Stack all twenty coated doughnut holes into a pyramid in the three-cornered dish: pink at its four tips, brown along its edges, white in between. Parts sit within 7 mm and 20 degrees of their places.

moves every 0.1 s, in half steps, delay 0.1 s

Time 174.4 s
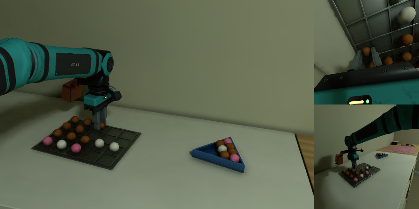C526 R457639489500600500457500410026

hold
R504474498
R511454495
R533436484502496501500
R560434473502492501500
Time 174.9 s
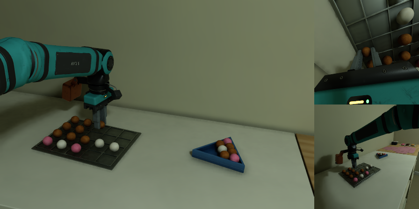C526 R457635489500600500457500410026

R591444458500488500500
R614456450500484500500
R629472442500482500500
R634482441500482500500
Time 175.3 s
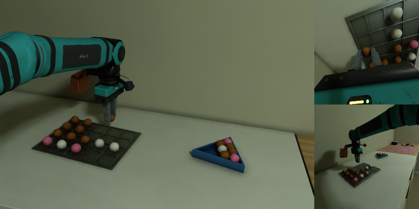C526 R471627483500600500463500407026

R635488440500482500500
R638492439500482500500
R638496439500480500500
R638498439498480499500
